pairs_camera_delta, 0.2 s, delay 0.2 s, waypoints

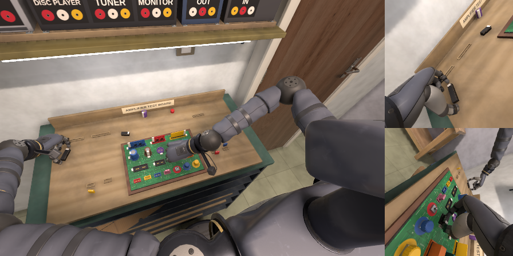R -79 123 773, -25 23 94, -93 23 -30, 8, tips 15 30 124, 15 61 125, 7 45 62, -10 43 56, -22 42 51. L -522 102 746, -11 59 80, -4 80 -60, 41, tips 15 -8 124, 15 -85 125, 6 -43 74, -10 -41 66, -21 -40 59. Camera 739, 11 -61 -78

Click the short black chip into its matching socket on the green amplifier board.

R: position x=+1 y=-1 z=+0 rotation rx=-0.2 ry=+0.0 rz=-0.1 grip=-8 thumb thumb_x=+4 thumb_y=+13 thumb_z=-4 index index_x=+2 index_y=-12 index_z=-4 middle middle_x=+0 middle_y=+0 middle_z=+0 ring ring_x=+0 ring_y=+0 ring_z=+1 little little_x=+1 little_y=-1 little_z=+1 | L: position x=+0 y=+0 z=+1 grip=-1 thumb thumb_x=+0 thumb_y=+0 thumb_z=+0 index index_x=+0 index_y=+0 index_z=+0 middle middle_x=+0 middle_y=+0 middle_z=-1 ring ring_x=+0 ring_y=+0 ring_z=+0 little little_x=-1 little_y=+0 little_z=+0
